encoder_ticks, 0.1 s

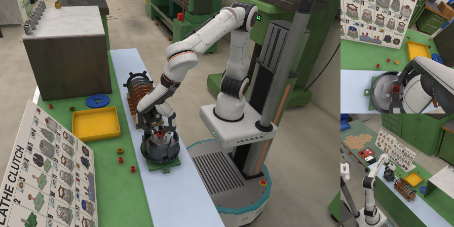R joints -34 8 93 -42 82 50, 535 284 940, -22 20 -96, 81 -51 -29, 11, tips 24 42 156, 26 85 155, 9 64 89, -14 61 79, -31 59 72. Torso joints 338. Base. Camera 718 904 1498, -27 -76 -59, -95 31 4
1656,2141,3111,1570,2977,2614,11,24,42,156,26,85,155,9,64,89,-14,61,79,-31,59,72,338,0,0,2048

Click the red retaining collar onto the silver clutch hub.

1656,2142,3114,1571,2972,2618,0,25,50,154,27,79,153,9,64,89,-15,61,79,-31,59,72,338,0,0,2048
